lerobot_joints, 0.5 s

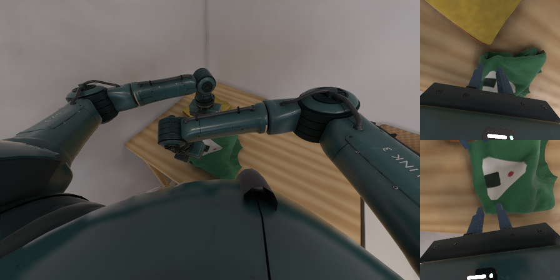R joints 84 -14 -103 91 65 -86 113, 351 147 836, 34 -3 -94, -8 -100 0, 29. L joints 71 32 -79 90 74 -90 52, 492 134 833, 0 -1 -100, -7 -100 1, 29. Torso joints 356. Base. Head 14 53. Camera 102 18 1276, 59 15 -79, 25 -97 0
{"right_j1.pos": 83.8, "right_j2.pos": -14.1, "right_j3.pos": -103.4, "right_j4.pos": 90.8, "right_j5.pos": 65.0, "right_j6.pos": -85.8, "right_j7.pos": 113.4, "right_grip.pos": 26, "left_j1.pos": 70.8, "left_j2.pos": 31.8, "left_j3.pos": -79.2, "left_j4.pos": 89.7, "left_j5.pos": 74.2, "left_j6.pos": -89.8, "left_j7.pos": 52.2, "left_grip.pos": 26, "t1.pos": 356.3, "forward.pos": 0.0, "left.pos": 0.0, "turn_left.pos": 0.0, "pan.pos": 14.2, "tilt.pos": 52.6}

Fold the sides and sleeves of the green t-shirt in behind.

{"right_j1.pos": 87.0, "right_j2.pos": -14.3, "right_j3.pos": -101.4, "right_j4.pos": 91.6, "right_j5.pos": 68.1, "right_j6.pos": -87.0, "right_j7.pos": 113.0, "right_grip.pos": 26, "left_j1.pos": 72.9, "left_j2.pos": 32.7, "left_j3.pos": -77.7, "left_j4.pos": 90.8, "left_j5.pos": 76.2, "left_j6.pos": -92.5, "left_j7.pos": 52.1, "left_grip.pos": 27, "t1.pos": 355.1, "forward.pos": 0.1, "left.pos": 0.1, "turn_left.pos": 0.0, "pan.pos": 14.2, "tilt.pos": 52.6}
